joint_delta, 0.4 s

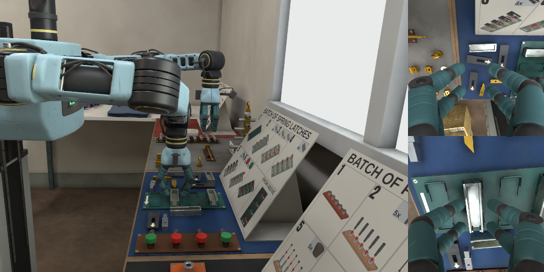R joints 91 16 -110 102 -94 70 -90, 393 -3 39, 0 0 -100, 100 -6 0, 29, tips 19 -23 131, 19 23 131, -19 23 131, -19 -23 131. L joints 94 45 -88 94 -87 95 -41, 506 198 189, 0 0 -100, 0 -100 0, 29, tips 19 23 131, 19 -23 131, -19 -23 131, -19 23 131. Torso joints 662. Base. Camera 371 -888 419, 11 97 -24, 99 -10 4

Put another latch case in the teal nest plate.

R515579511504516517804501t500500500i500500500m500500500r500500500 L500500500500500500500501t500500500i500500500m500500500r500500500 B500500500
